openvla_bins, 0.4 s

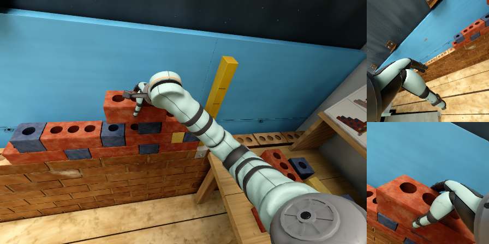R -159 -63 554, -55 53 65, -13 -82 56, 81, tips 11 -5 104, 17 91 102, 2 89 106. L -493 182 -117, -17 70 69, 58 64 -50, 81, tips 13 10 103, 18 -89 104, 3 -90 105. Base. Head -37 32. Camera 1246, 17 -70 -70

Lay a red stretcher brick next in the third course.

56 122 126 128 128 128 214 128 128 128 128 128 128 128 128 128 127 128 128 128 128 128 255 128 128 128 128 128 128 128 128 128 128 128 128 128 128
